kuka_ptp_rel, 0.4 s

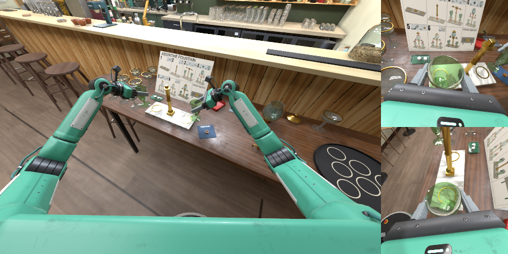R joints 49 17 -35 84 -105 77 -39, 695 -16 137, 15 76 -63, 98 -20 -1, 70. L joints 46 42 -28 88 -104 57 -23, 766 287 182, 64 -57 -51, -66 -75 1, 69. Torso joints 579. Base. Camera 135 2 588, 67 1 -75, 1 -100 0

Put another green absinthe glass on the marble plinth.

R: PTP_REL {A1 1.13, A2 -2.92, A3 -1.83, A4 -2.77, A5 -1.60, A6 -1.71, A7 0.31}
R: GRIP(59.7)
L: GRIP(59.4)
